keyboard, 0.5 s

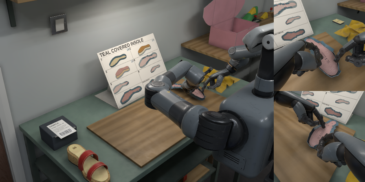R 420 839 1446, -12 87 -47, -89 12 44, 0, tips 35 77 94, 30 110 121, 6 40 64, -13 38 59. L 314 831 1423, 44 88 21, 55 -8 -83, 0, tips 35 -78 95, 30 -110 121, 6 -40 65, -13 -38 59. Base. Camera 887, 1 50 87, 100 -1 0

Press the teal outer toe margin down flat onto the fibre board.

R> a2 f6 w1 index 0 -1 1 L> r1 s1
